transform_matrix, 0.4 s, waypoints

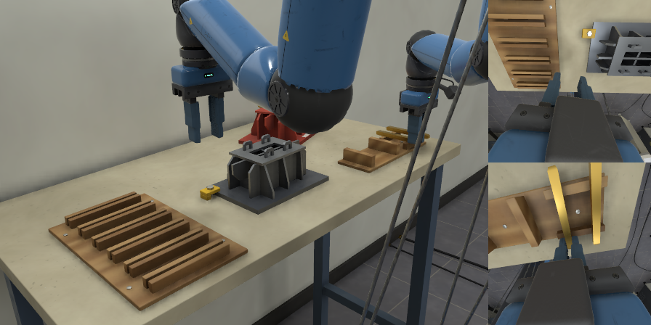R 342 -433 37, 0 -1 -100, 0 -100 1, 11. L 451 134 172, 0 0 -100, -17 -99 0, 36. Base. Camera -211 631 438, 70 -62 -37, -68 -74 -4
right matrix: 1.000 -0.001 -0.001 0.342 -0.001 -1.000 -0.006 -0.433 -0.001 0.006 -1.000 0.037; gripper: 0.011
left matrix: 0.986 -0.166 0.003 0.451 -0.166 -0.986 0.004 0.134 0.002 -0.005 -1.000 0.172; gripper: 0.036
base: 0.000 0.000 0.000

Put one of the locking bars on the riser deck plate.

right matrix: 1.000 -0.001 -0.001 0.329 -0.001 -1.000 -0.006 -0.294 -0.001 0.006 -1.000 0.077; gripper: 0.000
left matrix: 0.986 -0.166 0.003 0.451 -0.166 -0.986 0.004 0.134 0.002 -0.004 -1.000 0.172
